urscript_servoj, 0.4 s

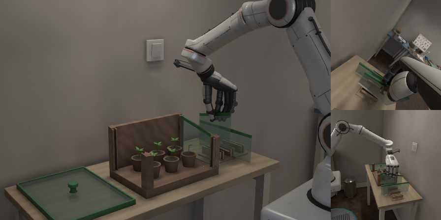R joints 8 28 88 -63 79 82, 654 -219 174, 1 0 -100, -9 -100 0, 1, tips 22 54 177, 30 77 179, 6 77 177, -18 74 173, -39 74 155. Torso joints 481. Base. Camera -300 971 575, 70 -67 -24, -69 -72 0
servoj([0.1446, 0.4962, 1.5373, -1.1021, 1.3776, 1.4342])
rq_move(253)
set_thumb([0.022, 0.054, 0.177])
set_index([0.030, 0.077, 0.179])
set_middle([0.006, 0.077, 0.177])
set_ring([-0.018, 0.074, 0.173])
set_little([-0.039, 0.074, 0.155])
set_torso([0.481])
set_base([0.000, 0.000, 0.0000])

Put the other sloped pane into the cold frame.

servoj([0.1441, 0.4958, 1.5264, -1.1037, 1.3918, 1.4226])
rq_move(255)
set_thumb([0.023, 0.070, 0.171])
set_index([0.030, 0.069, 0.176])
set_middle([0.006, 0.075, 0.176])
set_ring([-0.017, 0.071, 0.172])
set_little([-0.039, 0.075, 0.155])
